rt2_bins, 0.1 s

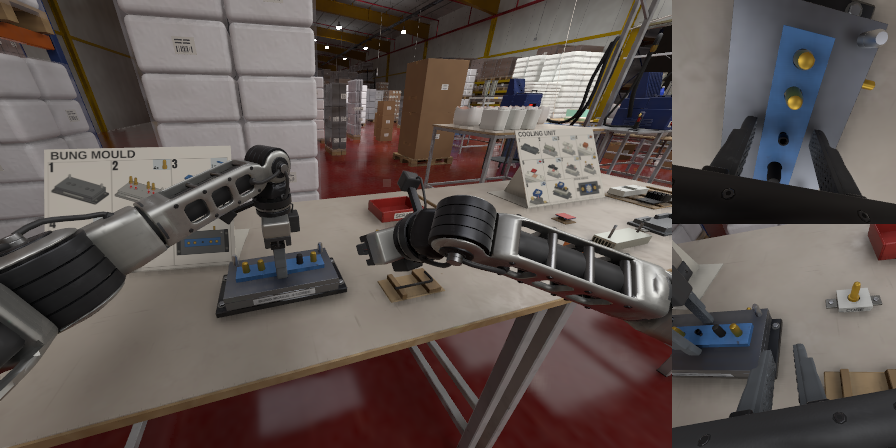R 521 -105 969, 75 32 -58, 39 -92 0, 20. L 566 72 910, 1 0 -100, 98 19 0, 54. Base. Head -5 27. Camera 131 -8 1219, 89 -8 -45, -9 -100 0

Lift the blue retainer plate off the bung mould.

0 128 128 128 128 128 128 208 128 128 128 128 128 128 222 128 128 128 128 128
